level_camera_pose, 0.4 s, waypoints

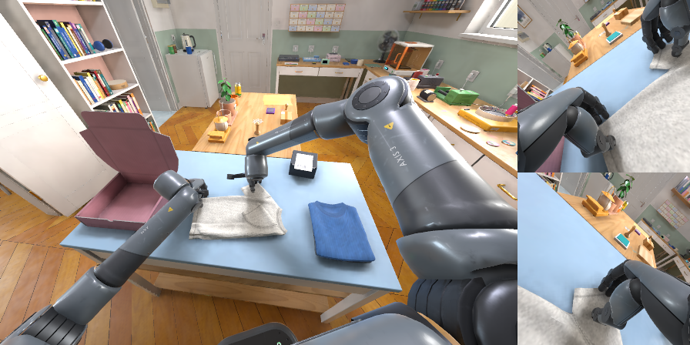R -25 558 517, 1 100 0, -1 0 100, 32, tips 17 22 124, 26 71 124, 6 71 124, -15 71 121. L -231 558 439, 2 100 -1, 3 -1 -100, 32, tips 17 -23 123, 26 -71 125, 6 -71 125, -15 -71 121. Base. Head -14 43. Camera 579, 0 68 73, 100 0 0
R494640379501600500499500600032t500500500i500500500m500500500r500500500 L442640360502600499503499400032t500500500i500500500m500500500r500500500 B500500500 E500500

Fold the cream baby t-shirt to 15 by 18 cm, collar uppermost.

R494641379500600500499500600030t500502500i500498500m500497500r500498500 L442640360502600499503499400030t500498500i500503500m500503500r500503500 E501500
